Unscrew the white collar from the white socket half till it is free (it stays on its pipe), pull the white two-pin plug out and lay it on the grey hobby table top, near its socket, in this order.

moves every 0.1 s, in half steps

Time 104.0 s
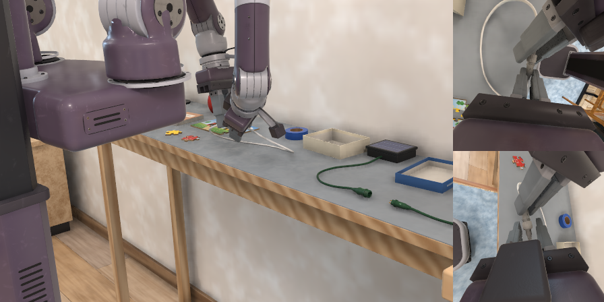C517 R500590576485566573562449559032e506484529 L495587581515596476428494431012e457472580

R496504492442498557500 L501500498520500477500
R496504492447498553500 L503500499520500477500
R496504492449498550500 L502500501519500479500e490484483
R494504491452498550500 L500502500518500481500
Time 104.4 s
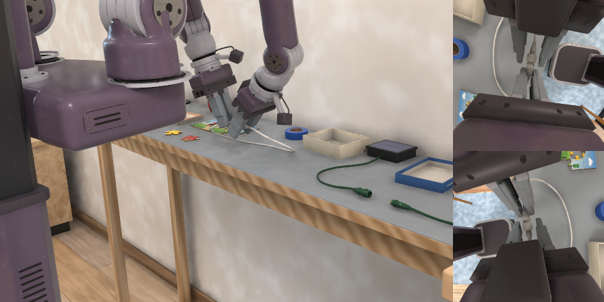C517 R499590575455578544572503569032e511481533 L495586581530595490429515431012e456469576

R494504491452498550500 L497502501518500481500e482492480
R491502492449498555500 L497502501521500480500
R491500492446498558500 L496502502522500479500
R494498491449498555500 L497502501522500479500
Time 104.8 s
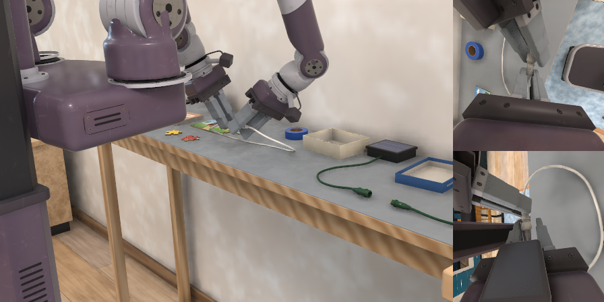C517 R498590574426566515560554559032e517495537 L495586581543590503432535435012e451470571

R494498491452498550500 L497502501520500482500
R494498494463498540500 L499500502515498486500
R495500497475500529500 L499502502510498490500
R494500498489500517500e504530501 L497504498506500494500e421526463
